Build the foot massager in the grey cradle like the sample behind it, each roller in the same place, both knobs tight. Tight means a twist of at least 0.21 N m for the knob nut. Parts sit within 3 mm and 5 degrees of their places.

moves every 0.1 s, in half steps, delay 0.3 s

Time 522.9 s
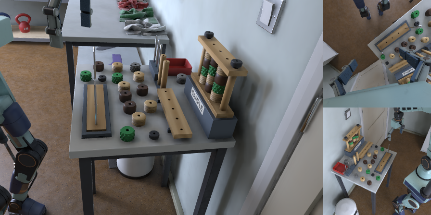C535 R453562405499600500518500598138e377455428

hold
R510504510500492500500
R524510527500478500460
R543518548500460500460
R558526565500446500460
R566532574500438500460
R571536581500434500460
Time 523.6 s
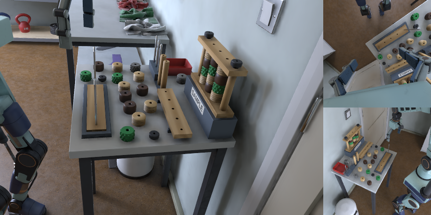C535 R457564409499600500507500600133e379455427

R569534577501436498460
R571534578501434498460
R571534578501436498466
R571536578501436498500
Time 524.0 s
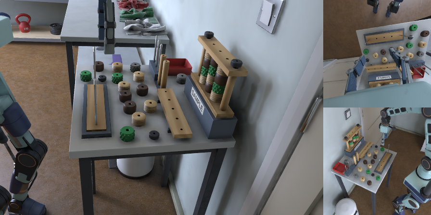C535 R471571425499600500461500592079e392460425

R569534577501436498500
R568534575501436498500
R568534578501436498500
R570536579501436498500
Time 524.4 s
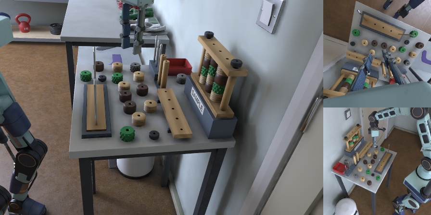C535 R487578442498600500422499562038e408469425

R569536577501436496500
R569534577501436496500
R558530565501444498500
R543524548501458498500
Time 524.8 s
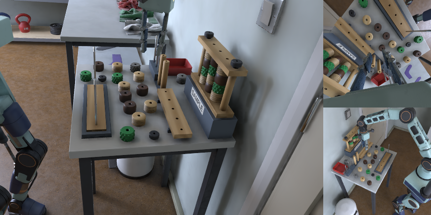C535 R502586459498600500402498518038e424482429

R525512526501476498500
R511504512500490497500
R505500504
hold
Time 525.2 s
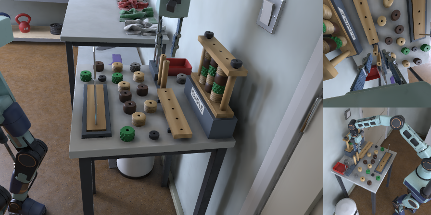C535 R513592471499600500402499481038e436497436

hold
R500506500
R500530500
R500560500
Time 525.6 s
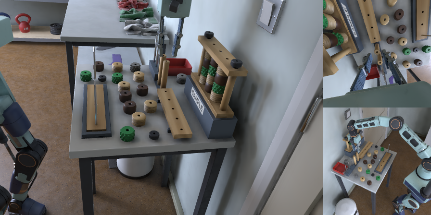C535 R514592472500600500402499478038e437499438

R500588500
R500600500
R500586500
R500562500
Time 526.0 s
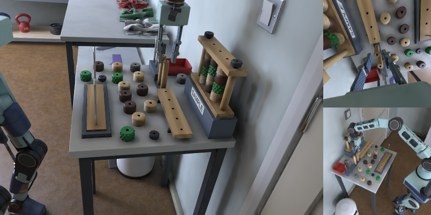C535 R514601472499600500402499479038e438502438

R500532500
hold
R501500498
R501500498500500500472
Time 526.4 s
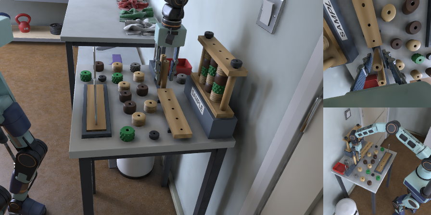C535 R514618472499600500402499479038e442510438

hold
hold
hold
hold
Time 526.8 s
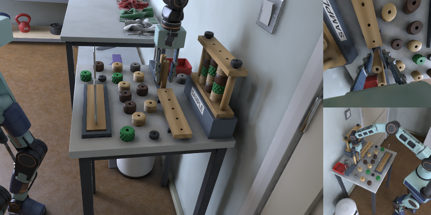C535 R514618472499600500402499479035e442511438

hold
hold
hold
R500472500
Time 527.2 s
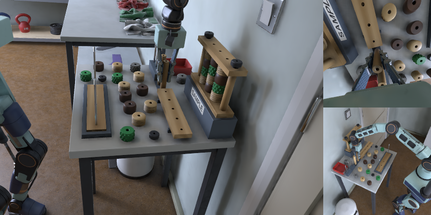C535 R514618472499600500402499479021e442511438

R497442500
R486416499
R473408496
R449414493
R432424489e448418468
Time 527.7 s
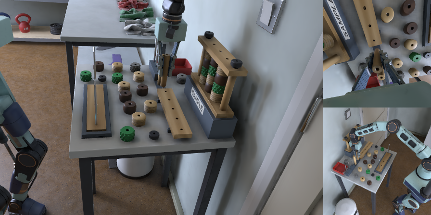C535 R514610472500600500402500479020e441507438

R418438487
R410448487
R405456487
R406458486
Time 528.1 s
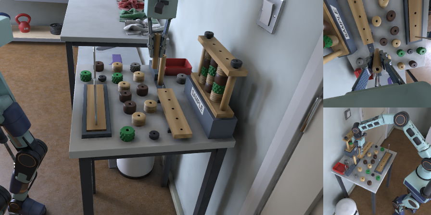C535 R502592470501600500402501479020e431490433

R405458484
R402458485
R405460487
R408462487
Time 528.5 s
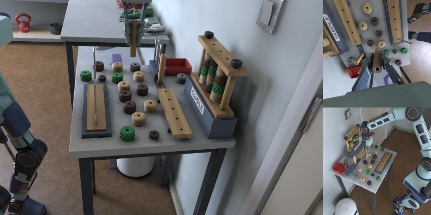C535 R482582467501600500402501478020e416473429

R426470489
R449482493
R473492496
R490496500
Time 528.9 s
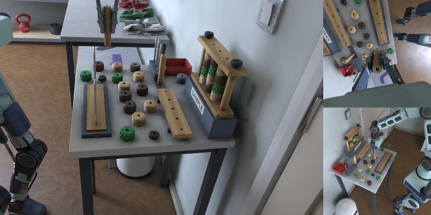C535 R461574464501600500402501479020e395461429

R499498502
hold
hold
R495500496
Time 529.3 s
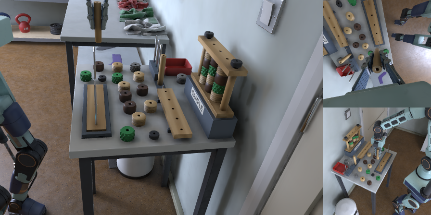C535 R456572463500600500402500479020e388458430

R489502491
R486506489
R487510487
R492512491
R497512497
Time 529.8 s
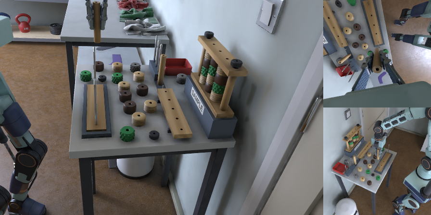C535 R455572463499600500402499478020e387457430

R500516500
R500522500
R498522499
R500522500
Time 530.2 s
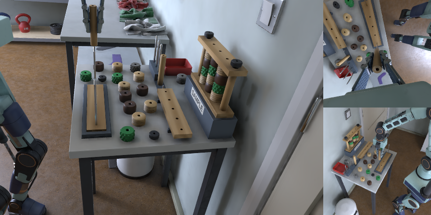C535 R453574461499600500402499479020e386457430

R500520500
hold
hold
hold
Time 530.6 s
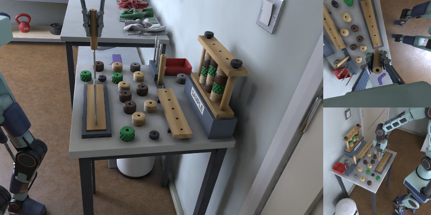C535 R453578461500600500402500478020e388458430

R500534500
R500558500
R501576498
R501584498
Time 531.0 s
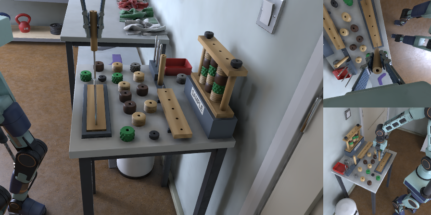C535 R453579461500600500402500478020e389458430

R500590500
R500590500
R500592500
R500586500
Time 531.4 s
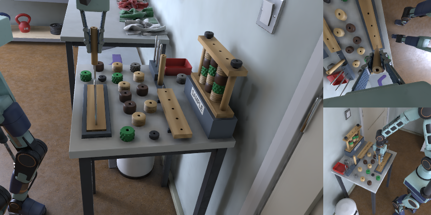C535 R453593460499600500402499478020e398462428

R500576500
R500564500
R501554498
R501544498
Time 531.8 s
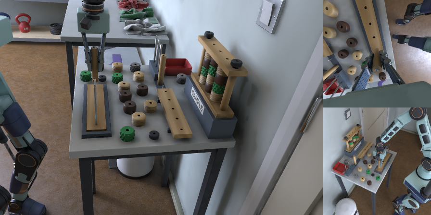C535 R453610460499600500402499478020e409469429

R500530500
R500518500
hold
hold
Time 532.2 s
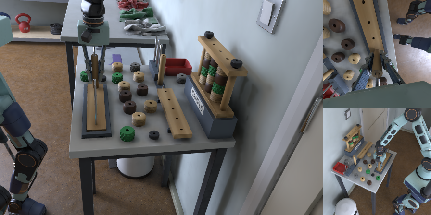C535 R453618460500600500402500478021e416474431

R500508500500500500513
R500498500
R500472500
R500440500
R498418499
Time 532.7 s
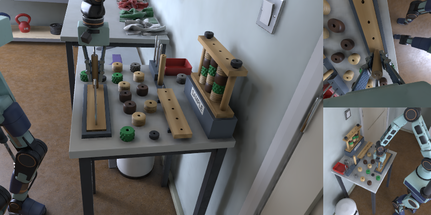C535 R453619460500600500402500479023e416474431

R500404500
R502396501
R503396503
R515412507
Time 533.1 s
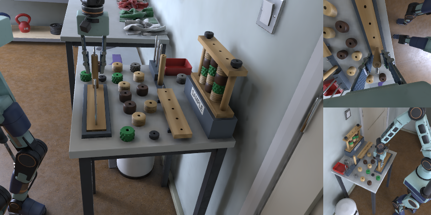C535 R453607460500600500402500478034e409468429

R531430512500500503504
R555454521
R574476529
R589498536
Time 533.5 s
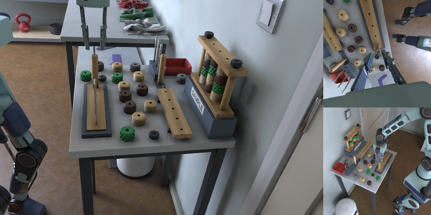C535 R454586461500600500402500479034e394460429

R595514538
R597522540
R597526540
R597528540
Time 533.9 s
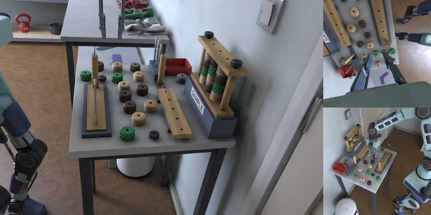C535 R469580467499600500402499478038e404465429

R595528538500500497500
R592530539
R588532538
R571528529
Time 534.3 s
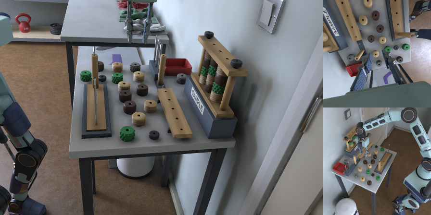C535 R490585475498600500402498479038e422479434

R550520520
R528510510
R512504504
hold
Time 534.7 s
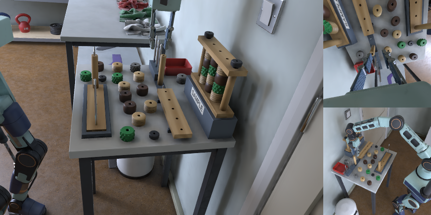C535 R508591483498600499402498479038e435497442

hold
hold
hold
R500530500
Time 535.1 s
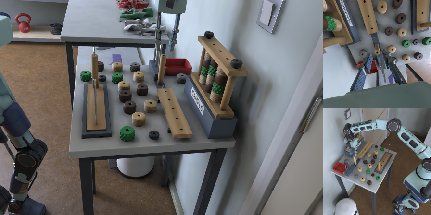C535 R512593484499600500402499479038e437500444

R500562500
R499590502
R499600502
R500586500
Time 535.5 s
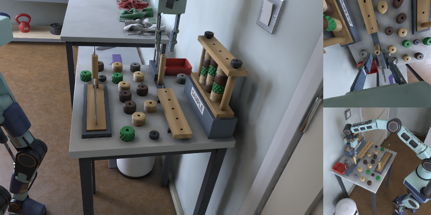C535 R512595484499600500402499479038e438501444

R501562498
R500530500
hold
R500500500
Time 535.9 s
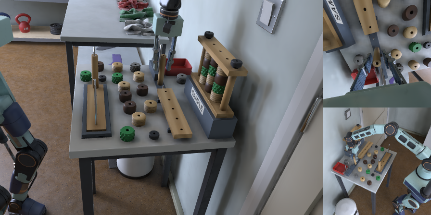C535 R512615484499600499402499479038e442510445

R500500500500500500472
hold
hold
R500500500
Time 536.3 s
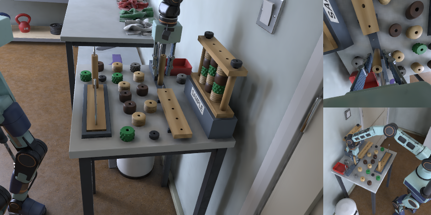C535 R512618484499600500402499479038e442512445

hold
hold
hold
hold
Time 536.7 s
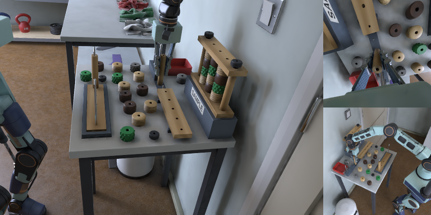C535 R512619484499600500402499479021e442512445

R500472500
R498444499
R496430492
R489436481e483460476
R473440457
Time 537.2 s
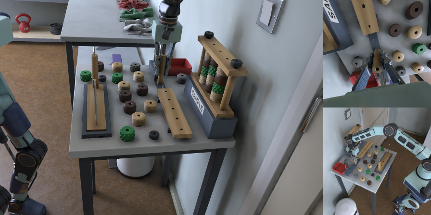C535 R512617484499600500402499479020e442511445

R460440432
R452448420
R450456413
R446462410
